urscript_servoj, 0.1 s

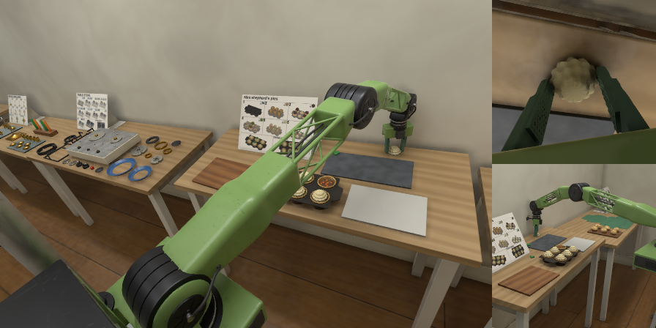R joints 7 78 40 0 62 -42, 1163 -137 10, 0 0 -100, 57 -82 0, 56. Torso joints 816. Base. Camera -12 -375 822, 56 59 -58, 62 -77 -18
servoj([0.1225, 1.3673, 0.6997, -0.0057, 1.0773, -0.7315])
rq_move(118)
set_torso([0.816])
set_base([0.000, 0.000, 0.0000])

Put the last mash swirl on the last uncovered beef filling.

servoj([0.1222, 1.3530, 0.7218, -0.0058, 1.0689, -0.7311])
rq_move(142)
set_base([0.000, 0.000, -0.0001])
